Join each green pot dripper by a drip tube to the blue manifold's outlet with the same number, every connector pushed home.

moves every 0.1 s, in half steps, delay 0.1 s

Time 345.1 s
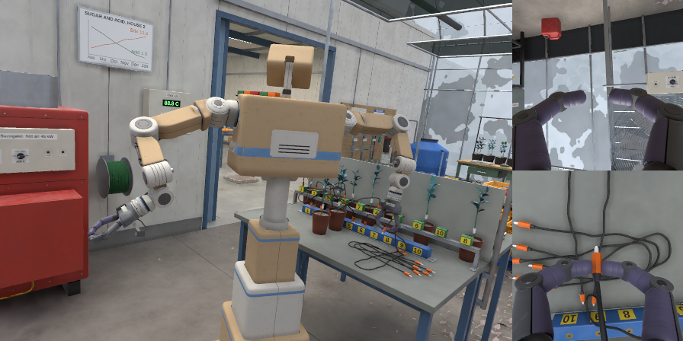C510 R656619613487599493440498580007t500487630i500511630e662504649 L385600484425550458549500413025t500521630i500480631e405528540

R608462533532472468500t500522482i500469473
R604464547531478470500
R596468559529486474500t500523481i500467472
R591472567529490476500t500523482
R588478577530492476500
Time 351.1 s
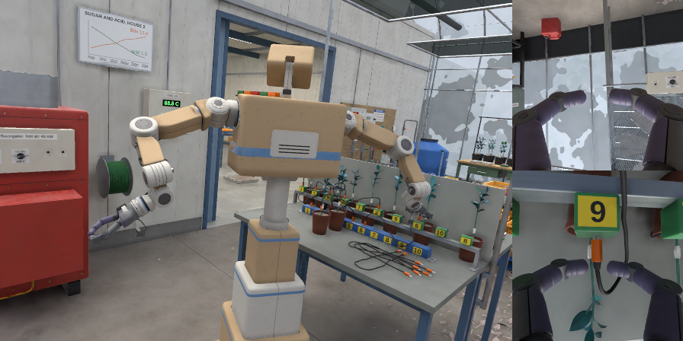C510 R716612661559547565428496569020t500482630i500518630e662527631 L385600484425551458549500413025t500521630i500480631e405528540

hold
hold
Rt500505500i500495500
R498498499
Rt500505500
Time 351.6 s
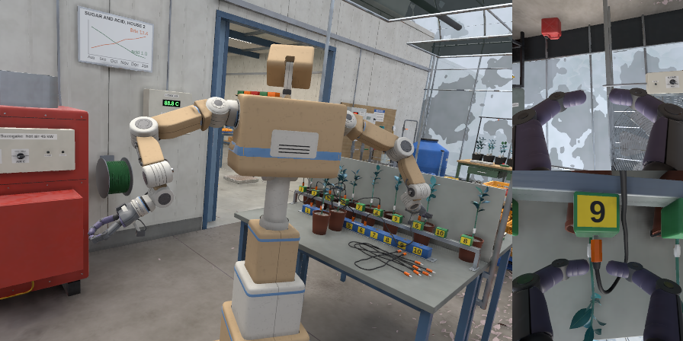C510 R716612661560546566427496569016t500484630i500516630e662528630 L385600484425550458549500413025t500521630i500480631e405527540

Rt500503500i500495500
Rt500503500i500495500
Rt500503500i500495500
Rt500499500i500498500
Rt500507495i500487492
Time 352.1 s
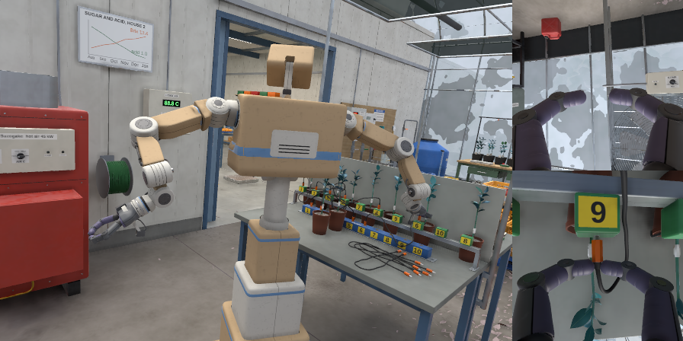C510 R716612661560546566427496569006t500488631i500511631e662528630 L385600484425550458549500413025t500521630i500480631e405528540

Rt500516488i500476481
Rt500522481i500469470
Ri500469471
R499504502t500523481i500467470
R501510503
R499514502t500521484i500469472
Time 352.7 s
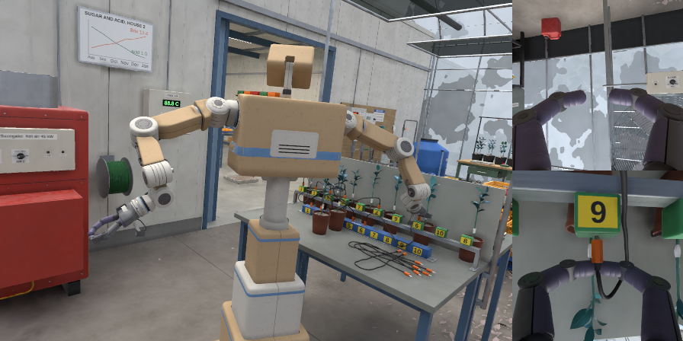C510 R716612662560545566427496568001t500491628i500508629e662529630 L385600484425551458549500413025t500521630i500480631e405527540

R498520499i500469474
R499526497t500520486i500469475
R499528497
R499528497
hold
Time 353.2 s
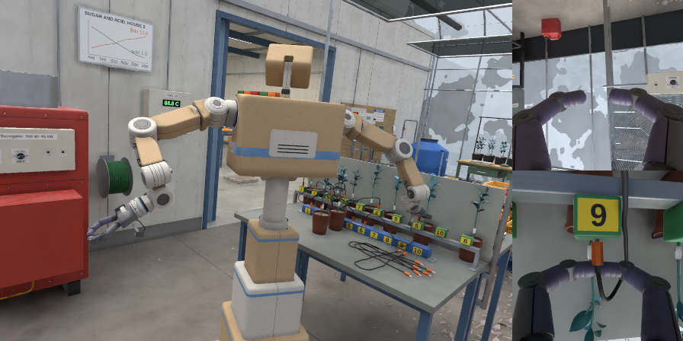C510 R717613662560545566427496568000t500491627i500508628e661531629 L385601484425551458549500413025t500521630i500480631e405528540

hold
hold
R496506498t500520487i500470476
R497492501t500513492i500478485
R492486494t500500499i500496497
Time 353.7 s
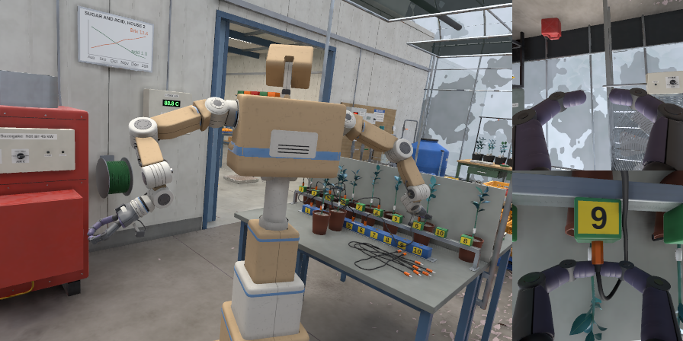C510 R717613662559546566427496568000t500491627i500508628e661530629 L385601484425551458549500413025t500521630i500480631e405528540

R482480486t500490503i500510502
R472474474t500488502i500513501
R462468463499500502500i500514501
R456466452485496513500t500496500i500507501
R450468445471490526500i500502501
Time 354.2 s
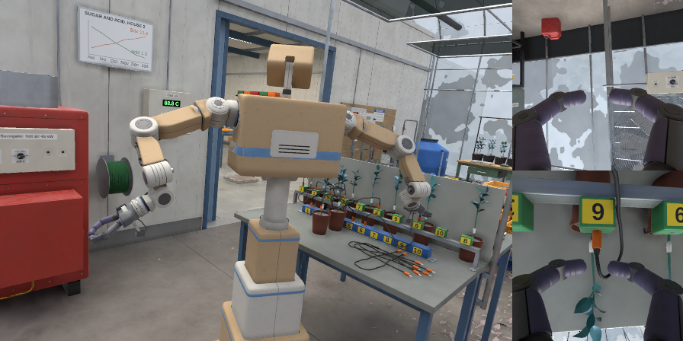C510 R710608655559549565428496569025t500479630i500520630e663526630 L385600484425551458549500413025t500521630i500480631e405528540

R457482454458482534500i500499500
R468502464452478540500
R467516457445472539500
R461524445445466535500
R458532437448460529500
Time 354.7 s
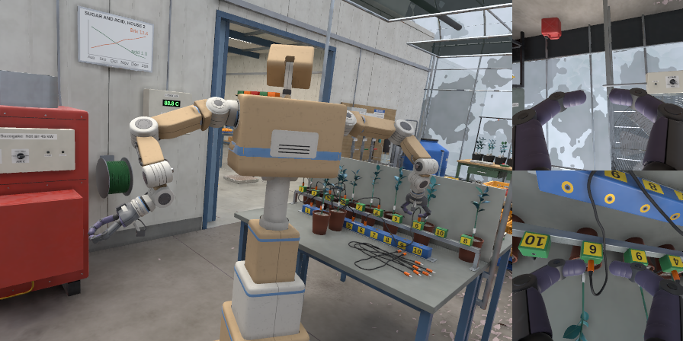C510 R699608641527586544416498555025t500479630i500520631e664510641 L385600484425550458549500413025t500521630i500480631e405527540

R457538430446454524500
R464544433443454519500
R472548439442456516500
R480548443440458511500
R481544443440458506500
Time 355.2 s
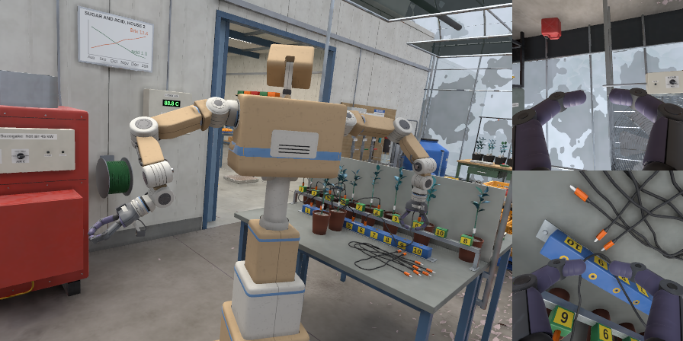C510 R689621622500600501401499517025t500479630i500520631e663508645 L385600484425550458549500413025t500521630i500480631e405528540

R480540447438458501500
R478536451438458496500
R475530458440460493500
R474528464440460488500
R474522475447466487500
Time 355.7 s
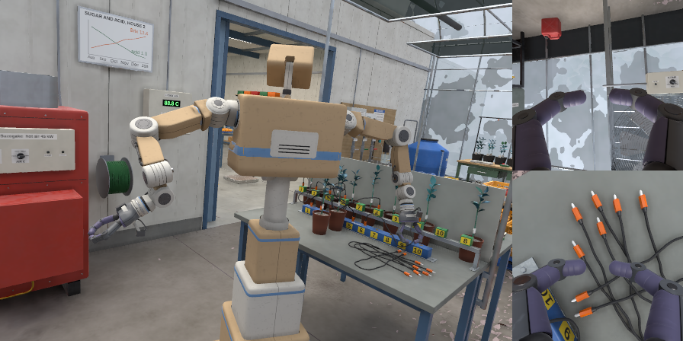C510 R684632607511587451402500479025t500479630i500520631e663514644 L385600484425551458549500413025t500521630i500480631e405528540

R476514485457474487500
R485506493475484491500
hold
hold
hold
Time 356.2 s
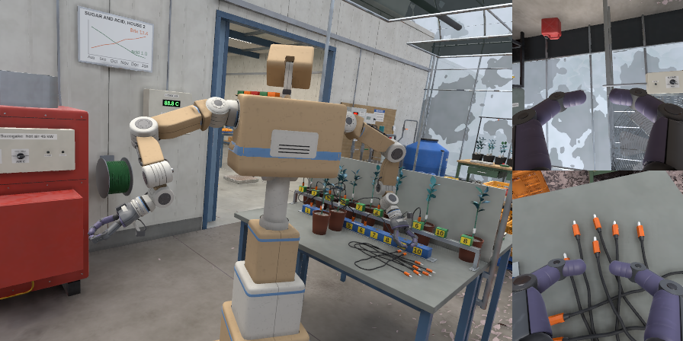C510 R681634604526571435407500463025t500479630i500520631e659531642 L385600484425551458549500413025t500521630i500480631e405528540

hold
hold
R500498500
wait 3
R507510490498500499500
R512522477
R516532470496502498500
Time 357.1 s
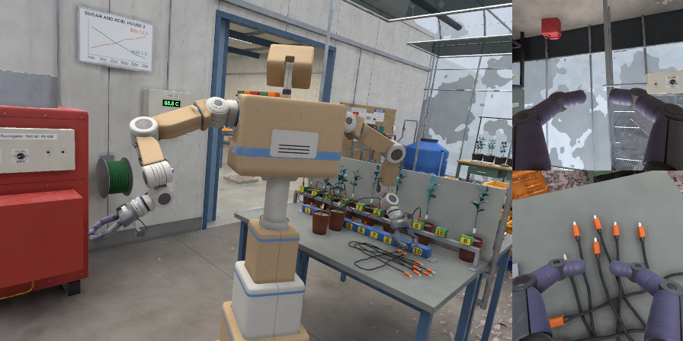C510 R681636602526570434407500463025t500479630i500520631e659533641 L385600484425551458549500413025t500521630i500480631e405528540

R517540466
R513542471498500499500
R511540476498500499500
R507536485499500497500
R503530493
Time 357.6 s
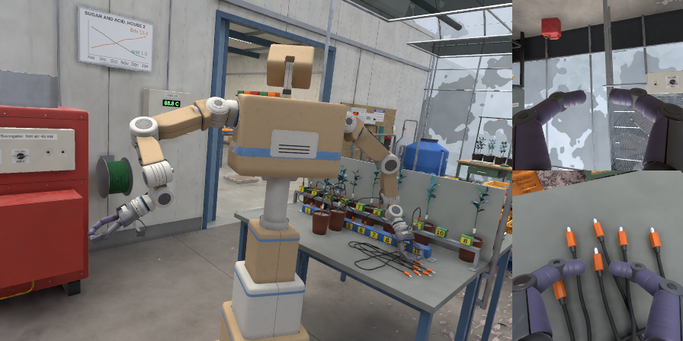C510 R685646594525569432406499465025t500479630i500520631e652547637 L385600484425551458549500413025t500521630i500480631e405528540

R501524498
R500516500
R499508502
hold
Ri500499500
